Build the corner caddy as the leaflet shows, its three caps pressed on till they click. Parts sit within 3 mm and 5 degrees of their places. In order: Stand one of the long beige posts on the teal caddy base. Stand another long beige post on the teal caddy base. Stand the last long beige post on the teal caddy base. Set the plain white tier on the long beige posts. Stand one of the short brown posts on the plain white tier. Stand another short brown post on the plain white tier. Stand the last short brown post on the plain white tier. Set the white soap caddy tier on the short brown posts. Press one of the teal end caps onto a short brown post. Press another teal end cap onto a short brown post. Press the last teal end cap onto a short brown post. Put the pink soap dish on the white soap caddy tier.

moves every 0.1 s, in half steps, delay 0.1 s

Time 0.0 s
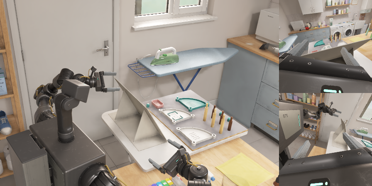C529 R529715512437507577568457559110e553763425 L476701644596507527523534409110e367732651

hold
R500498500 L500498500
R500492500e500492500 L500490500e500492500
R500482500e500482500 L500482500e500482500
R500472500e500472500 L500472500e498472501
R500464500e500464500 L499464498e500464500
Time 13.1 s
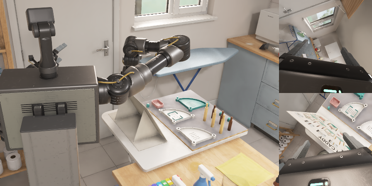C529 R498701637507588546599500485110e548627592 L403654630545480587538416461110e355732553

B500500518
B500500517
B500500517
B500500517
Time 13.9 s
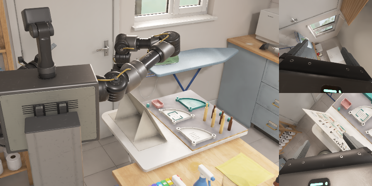C529 R483701644502588547600500495110e539627604 L390654628536480591542416465110e350732546

B500500512
B500500511
B500500510
B500500508
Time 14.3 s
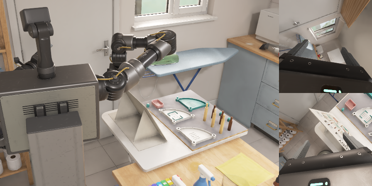C529 R478701646501588547600500499110e535627608 L385654626533480592543416467110e349732543

B500500507
B500500506
B500500504
hold
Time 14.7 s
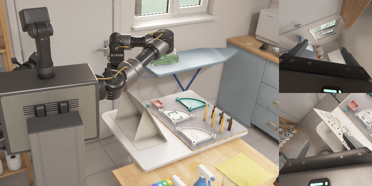C529 R475701647500588547600500501110e533627610 L382654626531480593544416467110e348732542

B500500501
hold
hold
hold
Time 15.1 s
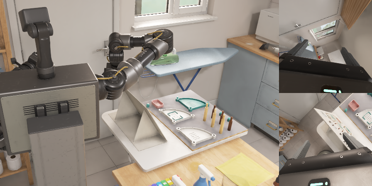C529 R475701647500588547600500501110e533627611 L382654626531480593544416467110e348732542

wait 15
B496500500
B487500500
B474500500
B461500500
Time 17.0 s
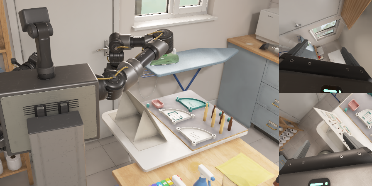C529 R476701645500589546600500501110e535627605 L383654624531480593543416468110e350732537

B451500499
B443500499
B438500499
B437500500
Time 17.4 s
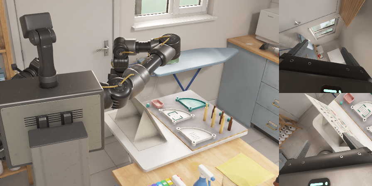C529 R486700619500588547600500501110e543627583 L393653598531480593544416467110e359732515

B439500500
B444500500
B450500499
B460500499
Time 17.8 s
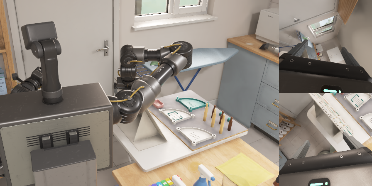C529 R494700599500588547600500501110e552627560 L401653578531480593544416467110e367732492

B472500500
B485500500
hold
hold
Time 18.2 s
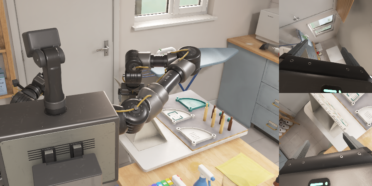C529 R498700588500588547600500501110e555627553 L405653567531480593544416467110e370732485

hold
hold
hold
B501500502
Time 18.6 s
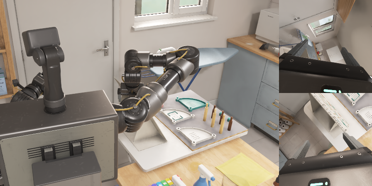C529 R497701589500588547600500501110e555627553 L405653569531480593544416467110e370732485

B510500512
B525501529
R491504511 L491506511 B539502546
B548502556
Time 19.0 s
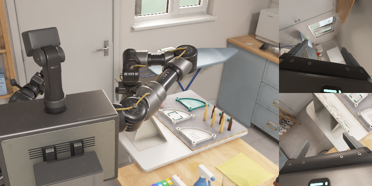C529 R488700597496588547600501506110e542627570 L397652570525479594546417469110e363732487

B551503558
L492500500 B547502555
B535501541
B520501524
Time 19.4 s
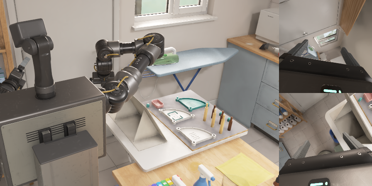C529 R447701625490589545597499524110e513627601 L361655583509480598549416479110e348732492

L516492485 B508500508
R515494487 L519492488 B505500497
B509500494
B516500492
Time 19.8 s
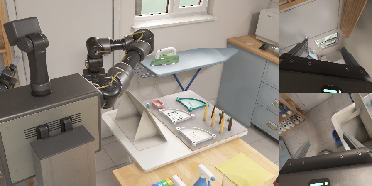C529 R446700625488588545597500525110e510627605 L361653582508479598550416478110e347732494

R491506511 B522500490
B528500487
B533500484
L503498497 B539500481
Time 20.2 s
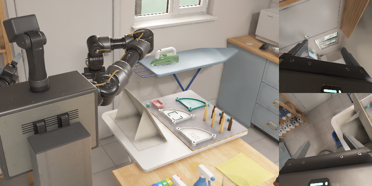C529 R444701634490589545598500522110e508627612 L357654594510480597549416477110e341732507

B543499479
B547499477
R498502507 B551499477
L497502505 B556499475
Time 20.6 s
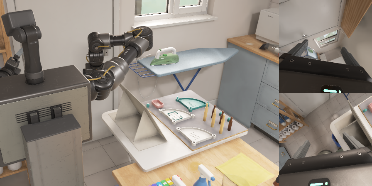C529 R444701650493588546599500515110e506627623 L355653617517480596548416474110e333732529

B561499472
B563498471
B566498469
B569498469
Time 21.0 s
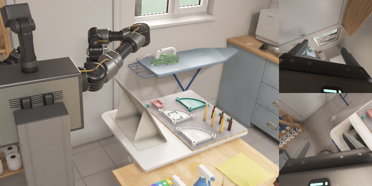C529 R445700668497588547600500507110e505627638 L354654642525480595545416470110e324732560

B571498469
R499502502 B572498467
L500500500 B574498467
B575498466
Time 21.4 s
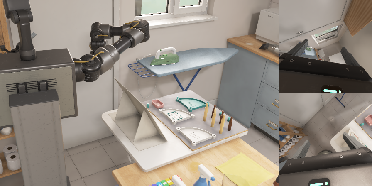C529 R448700692501588547600500497110e505627656 L354654674534480592542416466110e317732596

B575498466
B575497466
B574497466
B573498468
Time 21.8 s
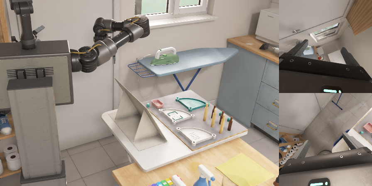C529 R454701716506589546599500487110e507627674 L359654709543480588539416462110e314732635

B572498469
B570498468
B569498468
B565498471
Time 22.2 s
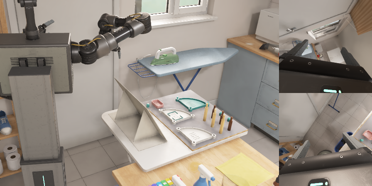C529 R461701739511589545597500477110e510627692 L366654740551480583535416458110e314732671

B563498472
B559498474
B555498475
B551498478
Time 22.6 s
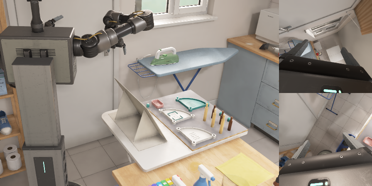C529 R470701758514589544595500469110e514627706 L375654767559480579531416455110e317732701

B547499481
B542499483
R498498499 L497498497 B537499483
B532499485
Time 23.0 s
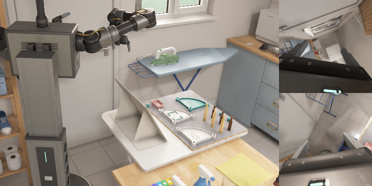C529 R477701771517589543593500463110e517627716 L383654786563480575528416454110e320732723

R499498496 B527499489
B521499492
B515499494
L498498494 B510499496
